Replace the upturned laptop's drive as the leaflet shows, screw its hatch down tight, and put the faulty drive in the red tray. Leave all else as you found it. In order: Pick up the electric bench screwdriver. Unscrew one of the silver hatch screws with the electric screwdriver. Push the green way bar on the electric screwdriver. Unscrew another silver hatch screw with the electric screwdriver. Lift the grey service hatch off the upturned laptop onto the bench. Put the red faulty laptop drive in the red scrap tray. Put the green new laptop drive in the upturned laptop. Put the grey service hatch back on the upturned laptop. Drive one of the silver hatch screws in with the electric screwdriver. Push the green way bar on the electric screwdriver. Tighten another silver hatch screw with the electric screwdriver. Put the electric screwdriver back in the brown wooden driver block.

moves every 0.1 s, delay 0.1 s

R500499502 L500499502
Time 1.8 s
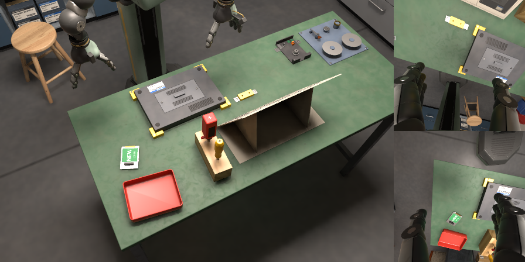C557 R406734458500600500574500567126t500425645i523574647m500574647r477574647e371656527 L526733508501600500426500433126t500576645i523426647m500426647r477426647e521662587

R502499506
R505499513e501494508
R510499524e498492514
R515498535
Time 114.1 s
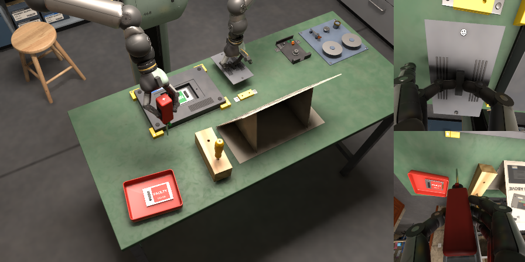C557 R473736420530585458581500558036t500472644i523525646m500526646r477523647e381666478 L539784516500600500415500447008t500514628i523413641m500488630r477412641e583686569

L459480473501469500500i500501500r500504502e473484460
L458483473500468500500e471488461
L457485473500467500500i500502501r500504502
L457488473500468500500i500504502r500503501
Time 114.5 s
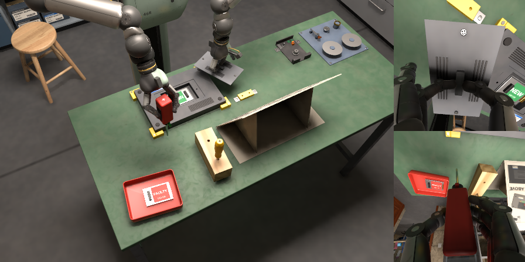C557 R473736420530585458581500558036t500472644i523525646m500526646r477523647e381666478 L523775504500600500446500416008t500514628i523414641m500488630r477417643e572679554

L457493473500468500500
L457498472500467500500i500504502r500503501e462494466
L457502472500468500500e459495468
L457503472499468500500i500503501r500502501e461503469
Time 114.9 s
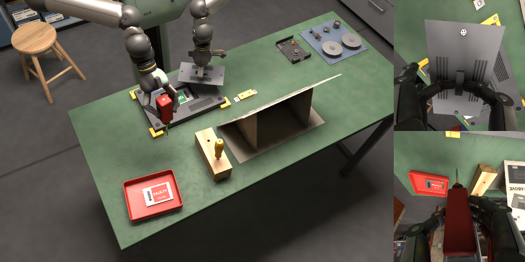C557 R473736420530585458581500558036t500472644i523525646m500526646r477523647e381666478 L504772492500600501493501400008t500514628i523418643m500488630r477420644e556677538

L457505473499468500500
L465513478499474500500
L475522485499481501500i500502501
L488523493499489501500
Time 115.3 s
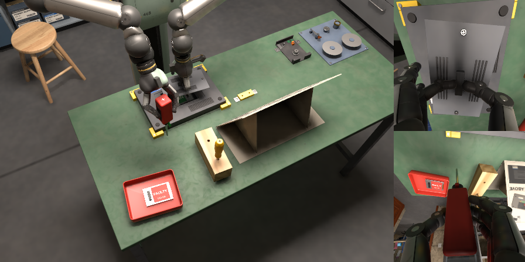C557 R472736420530585458581500558036t500472644i523525646m500526646r477523647e381666478 L486776480501600501536500407008t500514628i523421644m500488630r477422645e540681525

L497518499
L500510501
hold
hold
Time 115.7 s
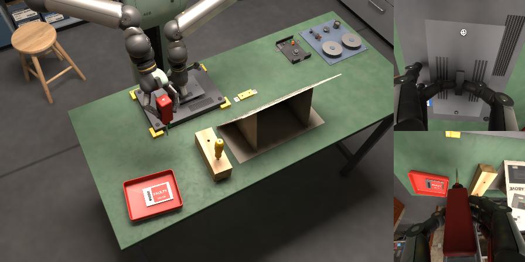C557 R473736420530585458581500558036t500472644i523525646m500526646r477523647e381666478 L482784478500600500545500411008t500514628i523422645m500488630r477422645e537687521

hold
hold
hold
Ri500487497r500488496 L501499502
L502499502
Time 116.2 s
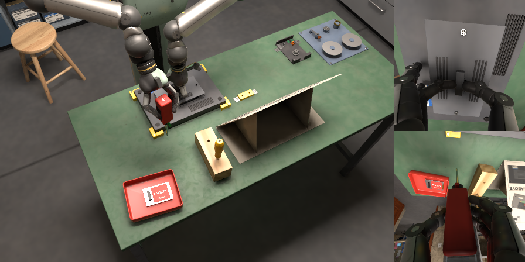C557 R472736420530585458581500558036t500472644i523525646m500526646r477523647e381666478 L482784478500600500545500411008t500514628i523422645m500488630r477422645e538687521

hold
hold
hold
Li500488493m500520486r500488494
Li500487493r500487493
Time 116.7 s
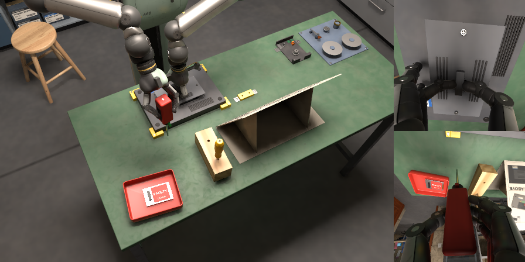C557 R472736420530585458581500558036t500471644i523525647m500525646r477523646e381666478 L483784478500600500545500411008t500514628i523421644m500488630r477420644e538687521

Li500487492r500487492
Li500487492r500488491
Li500488491r500488491
Li500489491r500490492
